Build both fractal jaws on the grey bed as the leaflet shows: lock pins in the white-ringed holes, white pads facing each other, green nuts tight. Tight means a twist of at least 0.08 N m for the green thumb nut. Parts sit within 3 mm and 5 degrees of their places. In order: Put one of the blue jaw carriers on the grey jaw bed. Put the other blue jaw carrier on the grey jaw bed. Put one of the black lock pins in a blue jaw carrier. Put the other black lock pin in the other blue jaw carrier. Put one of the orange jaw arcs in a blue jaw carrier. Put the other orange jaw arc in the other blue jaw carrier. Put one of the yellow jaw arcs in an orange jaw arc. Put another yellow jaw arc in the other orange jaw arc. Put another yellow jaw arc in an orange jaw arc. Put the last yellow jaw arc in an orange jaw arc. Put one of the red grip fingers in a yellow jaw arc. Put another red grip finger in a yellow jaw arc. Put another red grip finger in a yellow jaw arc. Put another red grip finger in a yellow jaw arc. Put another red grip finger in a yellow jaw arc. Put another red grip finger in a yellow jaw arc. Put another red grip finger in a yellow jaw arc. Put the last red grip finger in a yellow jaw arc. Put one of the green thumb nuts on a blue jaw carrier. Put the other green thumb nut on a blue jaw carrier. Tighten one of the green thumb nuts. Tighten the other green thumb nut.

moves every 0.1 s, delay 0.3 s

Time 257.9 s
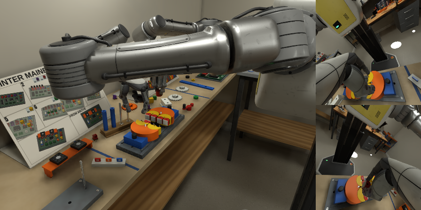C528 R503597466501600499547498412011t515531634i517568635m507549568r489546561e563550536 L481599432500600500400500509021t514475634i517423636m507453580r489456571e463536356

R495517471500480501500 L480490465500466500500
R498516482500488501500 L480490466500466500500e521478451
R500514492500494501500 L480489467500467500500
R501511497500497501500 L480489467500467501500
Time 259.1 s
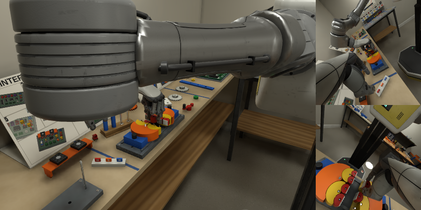C528 R498612444501600499584498446011t515531634i517568635m507549568r489546561e542557508 L459589397500600500455500411021t514475634i517423636m507453580r489456571e486516302

hold
hold
L502499501
L503498502
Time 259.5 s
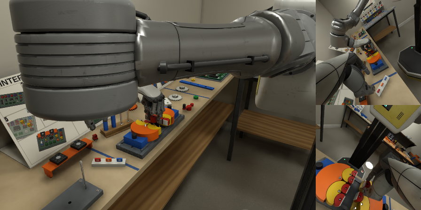C528 R498613444501600499584498446011t515531634i517568635m507549568r489546561e542557508 L459590397500600500455500411021t514475634i517423636m507453580r489456571e486516302

L503498502
hold
L501499501
hold
hold
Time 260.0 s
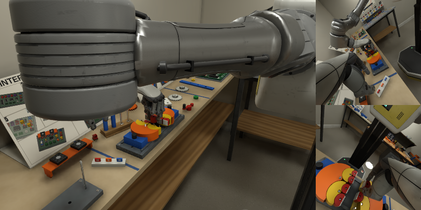C528 R498613444501600499584498446011t515531634i517568635m507549568r489546561e542557508 L460589397500600500455500411021t514475634i517423636m507453580r489456571e486516302

R501501500500499500500
R502503500 L502499500
R502503500500499500500
R502502500
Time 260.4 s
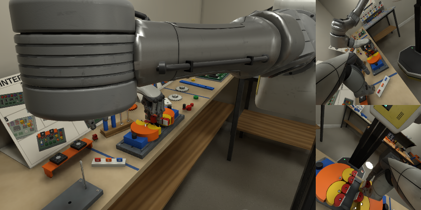C528 R498613444501600499584498446011t515531634i517568635m507549568r489546561e542557508 L460589397500600500455500411021t514475634i517423636m507453580r489456571e485516302

hold
hold
R501500501
R501502501501501500500
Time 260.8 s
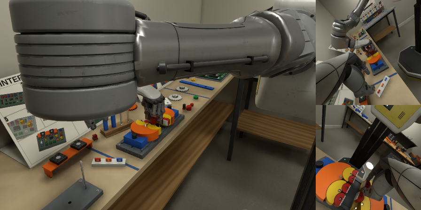C528 R498614444502600499585498447011t515531634i517568635m507549568r489546561e542558507 L460589397500600500455500411021t514475634i517423636m507453580r489456571e485516302

R501503501
R501504500500501501500
R501504500
hold
hold
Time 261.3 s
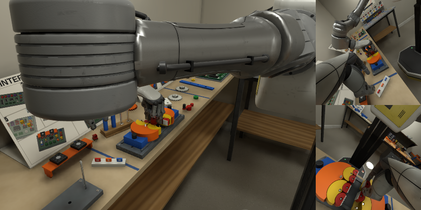C528 R498615444502600500584498446011t515531634i517568635m507549568r489546561e542559507 L460589397500600500455500411021t514475634i517423636m507453580r489456571e485516302

hold
R501499501
hold
hold
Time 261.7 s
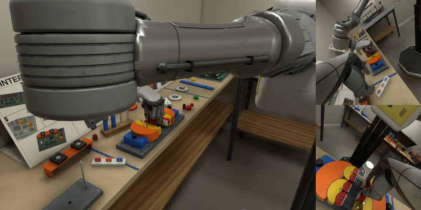C528 R498616444501600499584499446011t515531634i517568635m507549568r489546561e542559507 L460589397500600500455500411021t514475634i517423636m507453580r489456571e485516302

Rt501506499i501495499r500501500
Rt500502500i500498500r500501500
Rt500499500i500501500r500499500
Rr500499500
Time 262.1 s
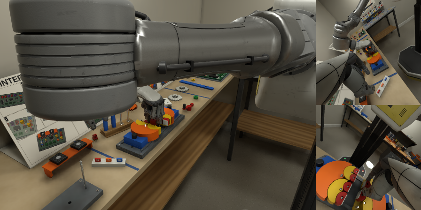C528 R498616445501600499584499446011t515531634i517568635m507549568r489546561e542559507 L460589397500600500455500411021t514475634i517423636m507453580r489456571e485516302

Rt500499500
Rt500499500i500501500
Rt500497500i500503500
Rt499494500i500506500m500499503r500499503
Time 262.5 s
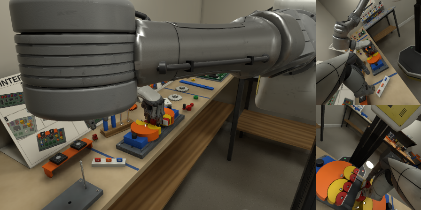C528 R498616445501600499584499446013t515530634i517569635m507549568r489545561e542559507 L460589397500600500455500411021t514475634i517423636m507453580r489456571e485516302

Rm500499507r500499506
Ri500504500m499498508r500498507
Rt500499500m499500507r500499506
R501498501m499500505r500500504
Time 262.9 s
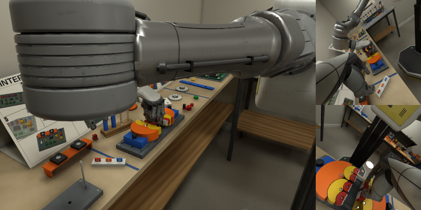C528 R498616445501600499584499446017t515527634i517572635m507548569r489545562e542559507 L460589397500600500455500411021t514475634i517423636m507453580r489456571e485516302

R501495501
R502488500m500500502r500500502
R502482501500501500500t500501500i499500500r500500501e497488503
R504474507500505500500
